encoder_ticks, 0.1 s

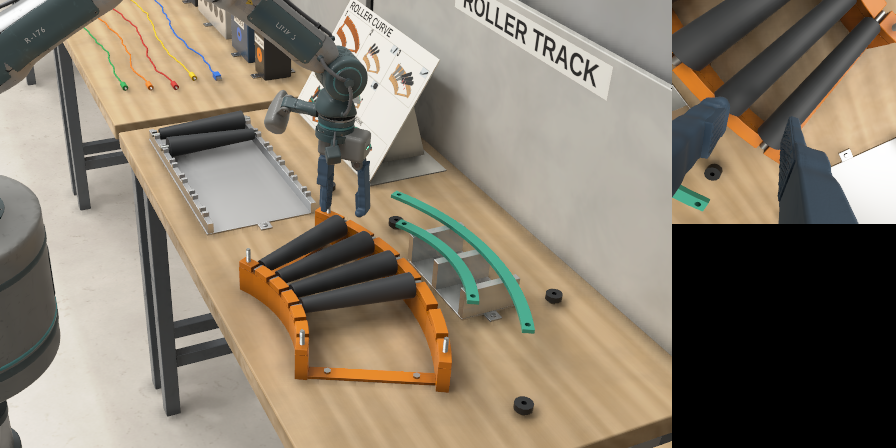R joints 23 51 81 -1 51 -53, 617 -247 974, -6 1 -100, -51 86 4, 52. Torso joints 295. Base. Camera -338 -1369 1838, 56 64 -52, 77 -64 3
2305,2631,2964,2041,2632,1449,52,295,0,0,2048

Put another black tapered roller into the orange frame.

2240,2626,2977,2049,2629,1298,52,295,0,0,2048
